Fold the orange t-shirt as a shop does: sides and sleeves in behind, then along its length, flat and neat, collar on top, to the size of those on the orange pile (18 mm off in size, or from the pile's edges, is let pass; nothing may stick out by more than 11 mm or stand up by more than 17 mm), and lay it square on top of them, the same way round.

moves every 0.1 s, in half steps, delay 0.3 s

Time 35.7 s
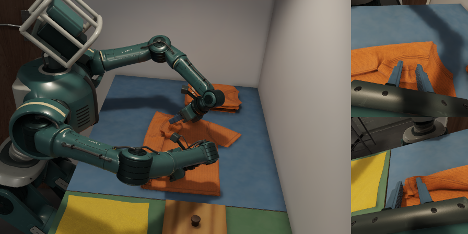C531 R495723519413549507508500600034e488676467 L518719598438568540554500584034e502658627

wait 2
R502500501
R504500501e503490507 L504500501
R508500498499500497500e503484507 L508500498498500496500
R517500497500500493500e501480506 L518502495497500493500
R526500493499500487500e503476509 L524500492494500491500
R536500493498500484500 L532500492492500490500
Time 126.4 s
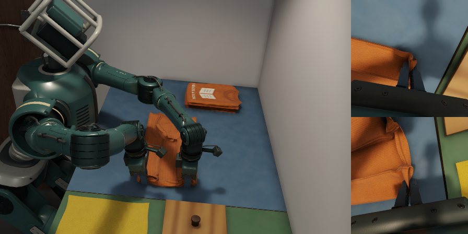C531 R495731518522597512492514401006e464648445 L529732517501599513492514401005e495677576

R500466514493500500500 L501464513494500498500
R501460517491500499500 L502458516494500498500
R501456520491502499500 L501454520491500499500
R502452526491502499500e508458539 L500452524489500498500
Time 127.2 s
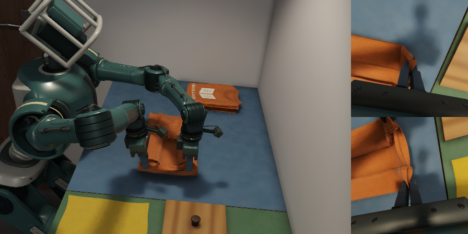C531 R495718524523597503492505400006e466637454 L530718522503600505492505400005e500671590

R504452558491500499500 L504452555493500500500
R504460558491500499500 L504458558493500500500
R504466558491500499500 L504466558491500499500
R506474559493500500500 L506474559490500501500
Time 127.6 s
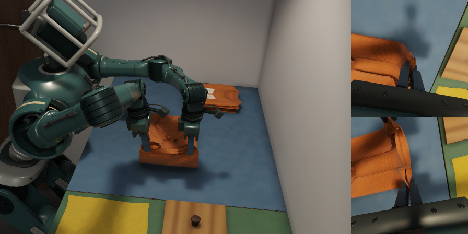C531 R496707533523597496492498400006e469629465 L530707531504600497493498400005e503666602

R506480559493500500500e510482572 L504480558492500502500
R505484557493500500500 L503486557494500501500
R505486554494500498500 L504488555494500501500
R504490551494500498500 L504490551494500501500
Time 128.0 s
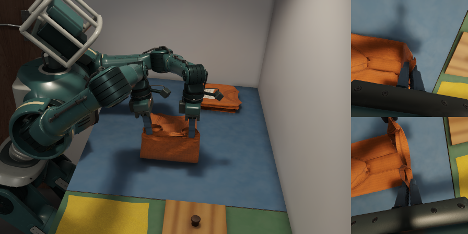C531 R496699546523597490492492401006e472624480 L532700544505600491492492401005e504665617

R504492548494500498500 L504492548494500501500
R503494543494500498500 L503494543494500501500
R504496537496500499500 L503496538e489502541
R503498531 L503498531497500501500e492498530
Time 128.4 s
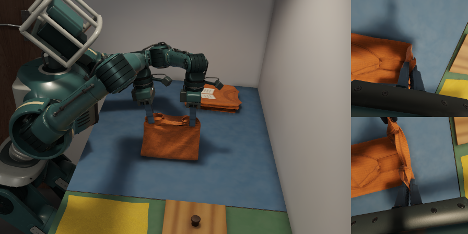C531 R497696557524596485492487401006e473622494 L532697555504599487493487401005e503666629

R502498526497500501500 L503498524
R501500517 L502500516497500501500
R501500510 L501500510
L499500504
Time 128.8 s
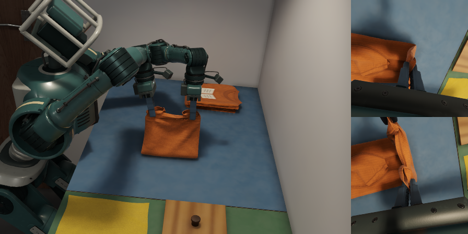C531 R498695566524595482492484402006e474623504 L533696564503599484493484402005e501666637

hold
hold
hold
hold
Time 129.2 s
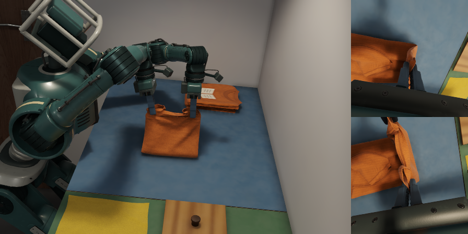C531 R498695568524595481492483402006e474623506 L533696566503598482493483402005e500667640

R501500496 L501500496 B500501501
B500501502
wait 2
L499500497500502500500
hold
L500500500
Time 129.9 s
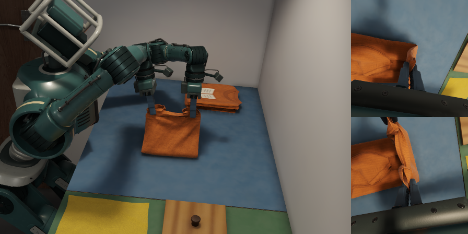C531 R498695568524595481492483402006e475623506 L533696566503598482493483402005e500667640

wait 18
R501500498 L501500498
R503500495 L503500495 B498502500
R508500488 L508500488 B496505500
R510500485 L512500486 B494507500
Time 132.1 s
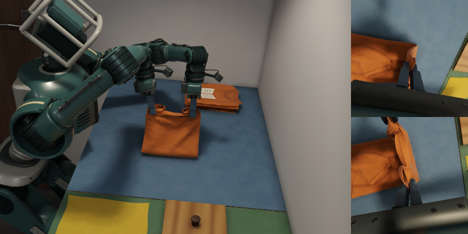C531 R498695568524595481492483402006e475623506 L533696566503598483492483402005e500667640

R514500483 L514500483 B492509500
R516500480 L516500480 B491510499
R517500478 L516498480 B491511499
R517500478 L517500478 B491511500
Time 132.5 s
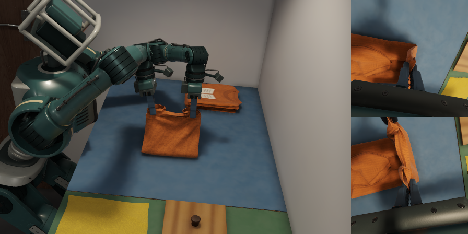C531 R498695568524595481492483402006e474623506 L534696566503598483492483402005e500667639

R517500478 L517500478 B490511500
R516500480 L516500480 B491510500
R512500482 L515498481 B492509499
R511500483 L513500485 B494508500
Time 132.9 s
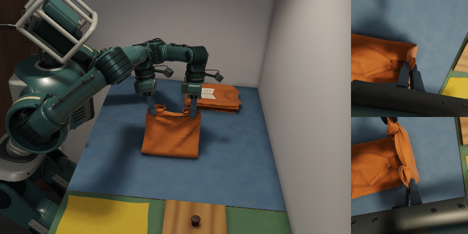C531 R498695568524595481492483402006e471624507 L533696566503598483492483402005e498666638

R508500488 L509500489 B495506500
R506500494 L504500493
R503500495 L502500494 B499501500
R499500490 L501502488 B500501502
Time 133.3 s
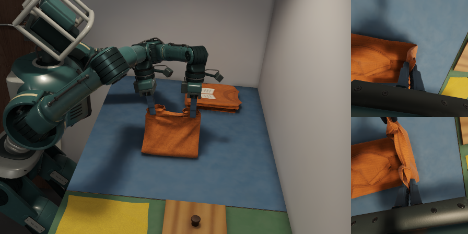C531 R498695568524595481492483402006e468624507 L533696566503598483492483402005e495666637

R498500484500502500500 L498500482500502500500 B500503506
R497500479500504500500 L496500473500504500500 B500505510
R497500472500506500500 L497500464500506500500 B501506513
R496500463500506500500 L496500456498506499500 B501508515
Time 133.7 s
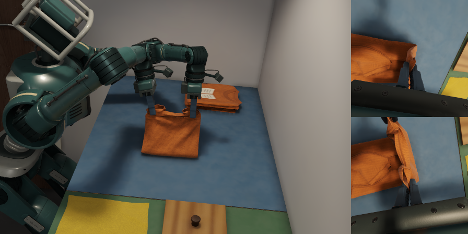C531 R498695568524595481492483402006e467624507 L533696566503598483492483402005e495665637

R496500456499508502500 L496500449498508499500 B501509518
R495500453499510502500 L495500443500508500500 B500510520
R495500451498510499500 L495498439500508500500e498488446 B500510522
R492500447498508499500 L493500435500508500500e496488445 B501511523
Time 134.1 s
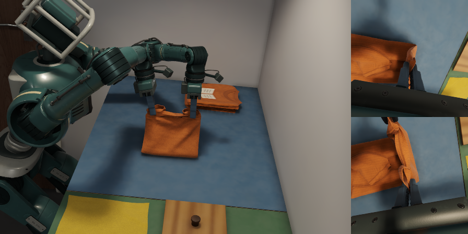C531 R498695568524595482492483402006e469624507 L533696566503598482492483402005e493665636

R491500448500508500500 L494498438498510499500 B501511523
R496500449499510502500 L495500439500510500500 B501511522
R495498451499510502500 L494500441500508500500 B500510521
R494500455500508500500 L494500445500508500500 B501509520
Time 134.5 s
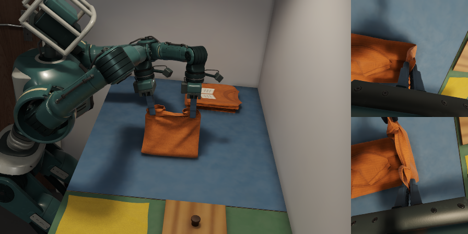C531 R498695568525595481492483402006e471623506 L533696566503598483492483402005e490663634

R495500461500506500500 L495500451498506499500 B501508518
R497500464500506500500 L497500457498506499500 B501507515
R497500472498506499500 L497500464500506500500 B500506512
R497500479 L498498474 B500505509
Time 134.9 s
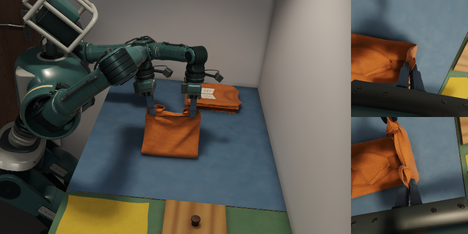C531 R498695568524595482492483402006e474624506 L533696566503598482492483402005e485662631

R498500489500502500500e491498492 L498500484 B500503506
Re493498496
R501500498
hold
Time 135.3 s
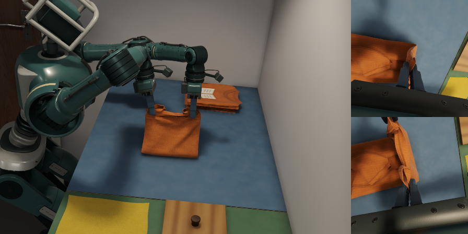C531 R498695568525595481492483402006e475624506 L533696566503598483492483402005e483662629

R500500500
hold
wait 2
R501500503 L501500503
R502502508 L502502508
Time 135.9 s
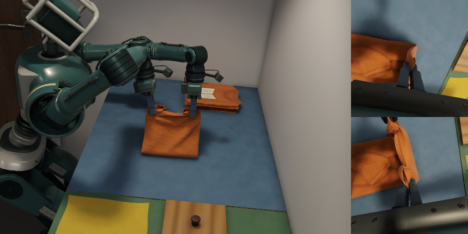C531 R498695568524595481492483402006e474624506 L533696566503598482492483402005e482662629

R501504517497500501500 L501504517497500501500
R500506524496500499500 L500506524496500499500
R502508530494500501500 L500508532494500501500
R503510536494500501500 L502510537494500501500
R504514544494500501500 L503514543493500500500
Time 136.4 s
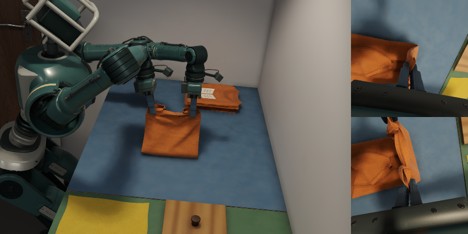C531 R498696570524595480492482402006e475624508 L533697568503598481492482402005e483662631

R503516550493500500500 L504516548493500500500
R503520553493500500500 L503520553492500502500
R503522553493500500500 L503522553492500502500
R505526554490500501500 L502526554490500501500
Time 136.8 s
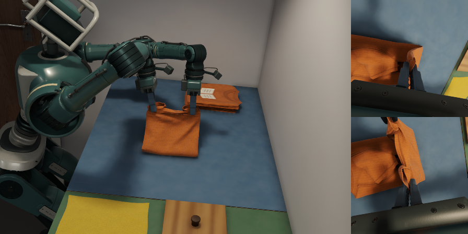C531 R499698579523594476492478403006e478624518 L534699576503597477492477403005e484666642

R505528554490500501500 L504528555491500499500e491528564
R503530553490498501500e505518575 L505530554490500501500e489524560
R503532550491498499500 L503532550490500501500
R504534548491500499500 L501534549490500501500
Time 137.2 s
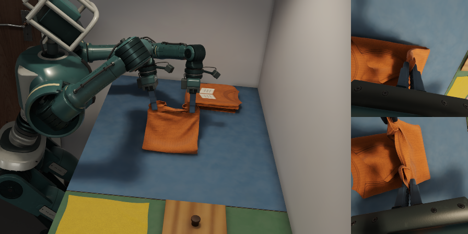C531 R500703590523593470492471405006e481626534 L534704588503596471493471405005e484672655

R503538545490500501500 L502540547492500502500
R503536543492500502500 L504536541492500502500
R502536537493500500500 L502534537492500502500
R502534530493500500500 L500534532493500500500
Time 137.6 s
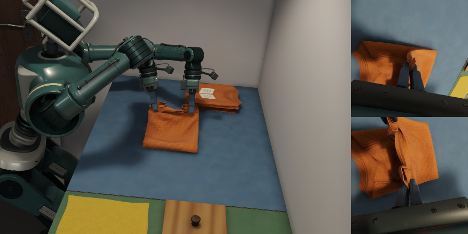C531 R500711601523590463492464407006e482631549 L535711599503593464493464407005e481678667

R501530527493500500500 L501532527493500500500
R502526523 L502526523494500501500
R501522517497500501500e505528521 L501520517496500499500
R501514510497498501500e509528511 L502514511497500501500
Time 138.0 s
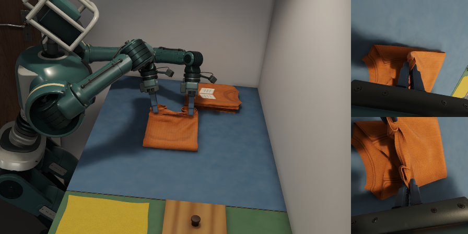C531 R500718608522588458493459409006e482638561 L535719606502591459493459409005e478685675

R500508507e508522506 L501508506
R501504503498500499500 L501504503
L499502502498500499500
hold
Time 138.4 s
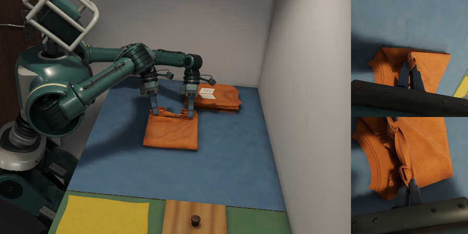C531 R501722611522587456493457410006e483644566 L536723610502590456493456410005e476688678

hold
hold
hold
hold
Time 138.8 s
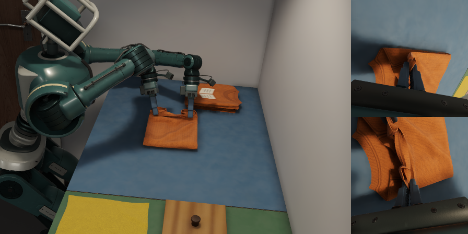C531 R501722612523587456493456410006e483645567 L536723610502590456493456411005e476689679

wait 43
R501502503502500501500 L502502501
R503506507 L501504503
R502508511503500499500 L499506504
R501510513503500499500 L501508506
R502508511504500501500 L501508506502502501500
R503506507504500501510e509514497 L502506504502502501510
R502502504503500499504 L502502501500500500504
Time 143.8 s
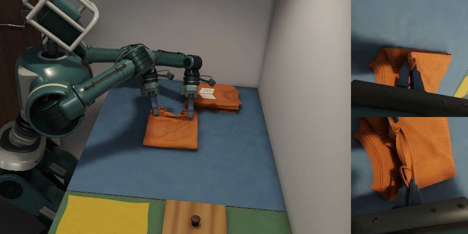C531 R501723613522587457493457410006e484646567 L536724610502590456493456411005e476689679

R499500502 L500498500501500498505
R499496502500500500504 L499494502
R499492502503500499516 L501492503503500499515
R501490503 L501492503504500501500
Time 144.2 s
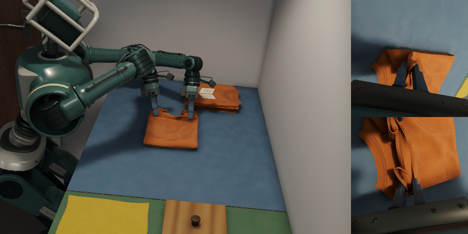C531 R501725615522589459493460409011e485648567 L536725611501590456493456410015e476689679

R502490504506500499518 L501490503507500500514
R501490506510500499500 L499488504510500499500
R499488504512500501518 L499488504511500498518
R499488504513500499500 L499488504513500499500
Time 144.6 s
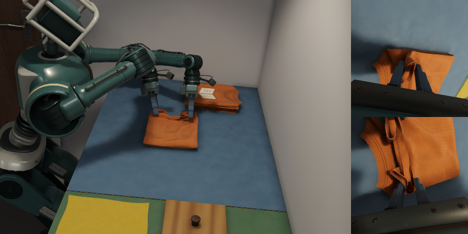C531 R501723615523589460493461408025e485647566 L536723612502591458492458409025e476688679

R501490506516500498520 L501490506517500499519
R501494506516500498500 L501492506520500499500
R499496504517500499518 L499498504520500499518e507476486
R501500506518500498500 L501502506518500498500
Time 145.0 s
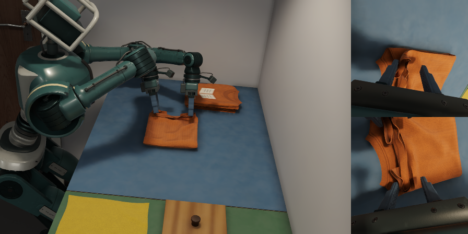C531 R501721616523592467492468405052e485645563 L536721613502594465492466406051e477685677

R502504504518500498511 L499504504518500498512
R501508503517500499500 L499506504520500499500
R501504503517500499500 L502502504518500498500
R498502503514500500500 L501502503516500498500
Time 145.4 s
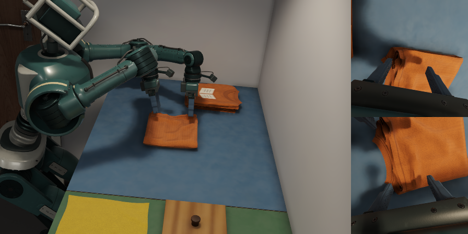C531 R502720617524595479492481402078e487642558 L536720614504598479492479403078e479680674

R499502504510500499500 L501504503513500499500
R501502503507500500500 L499504502509500501500
R500502500506500499500 L500502500504500501500
hold
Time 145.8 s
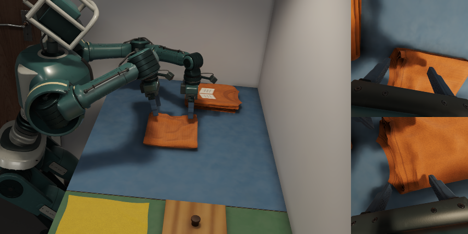C531 R501721618525596491492493401085e489642552 L536721614505600492491492401085e480678671

hold
hold
R499498497 L499498497
R500496493500500500495 L499496494501500498495
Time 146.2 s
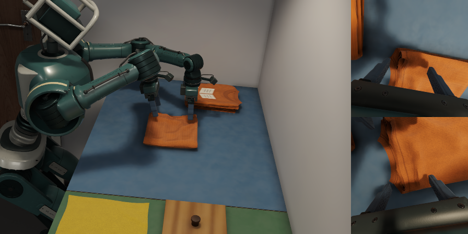C531 R501721618525597495492497400085e489641550 L536722615504600496491497400085e481678669

R499494487503500499500 L499492487
R499492480503500499492 L499490480503500499490
R497488472504500498500 L497486472504498498500
R497484464504500498493 L496484466504498498493
R496484459504500498500 L495484461504500498500
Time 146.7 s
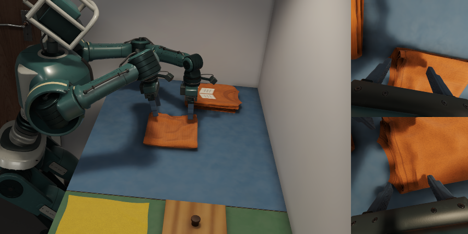C531 R501720617525597495492497400080e490641549 L536721613505600497491497400080e481677668

R497484455504500498492 L496484456505500496492
R497488450505500496500 L496486452505500496500
R497492447505500496495 L496490449507500497495
R497496443505500496500 L496496445508500496500
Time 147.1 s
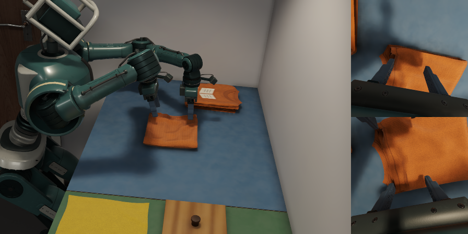C531 R501717610527596498492500400068e490637540 L535717607507600499492500400068e483675663

R495498439506500494495 L496498442509500494495
R496500437509500494500 L495500439507500493500
R496502437508500496496 L495500439506500494496
R497502440508500496500e482496430 L496502442508500496500
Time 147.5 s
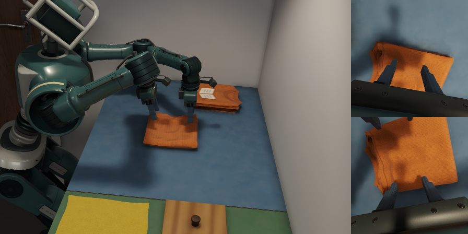C531 R500715599530595502492504400055e489635528 L534715596509599504492505400055e485673653

R497502443506502494496 L495502446508500496496
R496502449506502494500 L495502451506502494500
R496502456505500496500 L497502457506502494500
R496506463504500498500 L498508463505500496500
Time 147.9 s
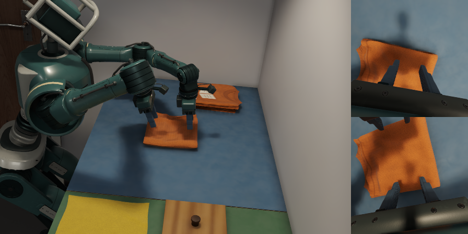C531 R500716585534594508492511401046e486634512 L534715583513599510493511401046e485671640

R497514469503500499500 L498514470504500498500
R498520477503500499500 L499520480503500499500
R499522483503500499500 L500520486
R499518490 L499516490
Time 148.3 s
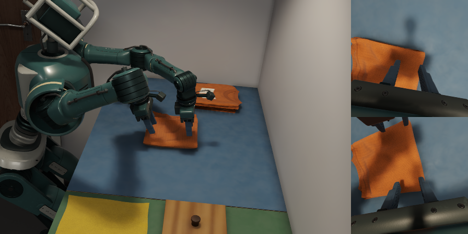C531 R499716576537592511492515401042e482635500 L533716574517598514492516402042e484671629

R500510493 L500512493
hold
R498502499
hold
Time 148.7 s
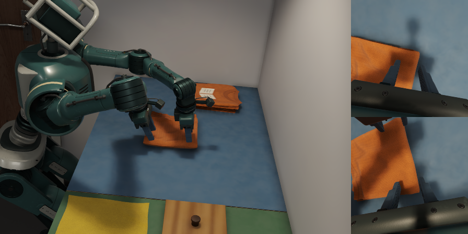C531 R499720572537592513492517402042e482639496 L533720570517597516493517402042e483672625

hold
R500502500 L500502500
R500506500 L498506499
R500512500 L498514499
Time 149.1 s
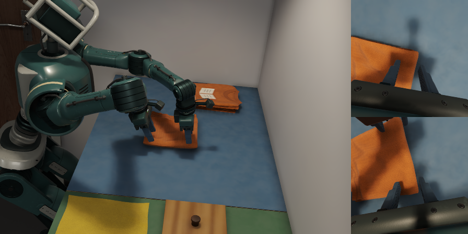C531 R499721571537592513492517402042e482639496 L532721570517597516492517402042e483673624

R500516500 L499518497
R500518500e506504506 L499520497e499502497
R500520500e506504506 L499522497
R500520500e508508506 L498522499
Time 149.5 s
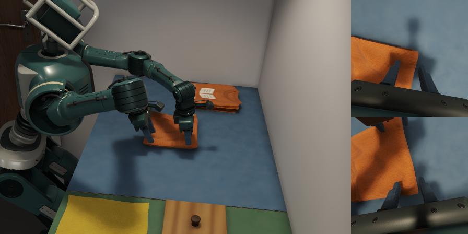C531 R499723571537592513492517402042e483640496 L532723569517597516493517402042e483674624

R500518500e508510503 L499520497
R500512500e505506503 L498514499
R500508500e503504502 L498510499
Re503502499 L500504500503500499500
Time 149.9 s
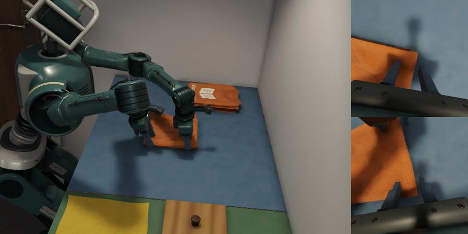C531 R499727571537592513492517402042e484641497 L532727569517597516492517402042e483675624

hold
L500500500500500500500
hold
L500500500
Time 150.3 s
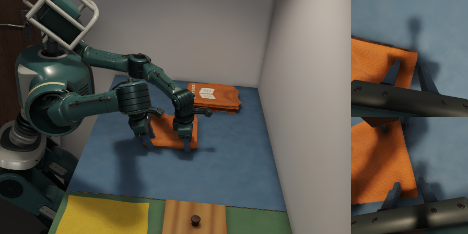C531 R499728571537592513492517402042e485642498 L532729569517597517492518402042e483676623

hold
R500504500 L500502500
R500506500 L502506501
R501508498 L502508501
R503506499 L502508501
